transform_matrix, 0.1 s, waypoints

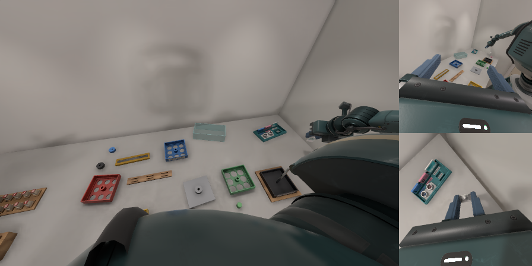R 269 -652 109, 41 -35 -85, -64 -77 0, 25. L 318 331 331, 32 -94 -7, -95 -32 -7, 110. Base. Head -25 45. Camera 103 -34 536, 64 -30 -71, -42 -91 0
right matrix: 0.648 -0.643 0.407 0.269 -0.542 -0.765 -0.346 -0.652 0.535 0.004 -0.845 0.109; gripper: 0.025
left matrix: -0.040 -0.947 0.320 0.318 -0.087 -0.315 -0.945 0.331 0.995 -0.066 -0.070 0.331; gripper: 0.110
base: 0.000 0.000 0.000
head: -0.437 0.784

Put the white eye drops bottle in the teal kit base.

right matrix: 0.828 -0.195 0.526 0.367 -0.163 -0.981 -0.106 -0.654 0.537 0.002 -0.844 0.109; gripper: 0.019
left matrix: -0.040 -0.947 0.319 0.318 -0.087 -0.315 -0.945 0.331 0.995 -0.066 -0.070 0.330
base: 0.000 0.000 0.001
head: -0.428 0.784
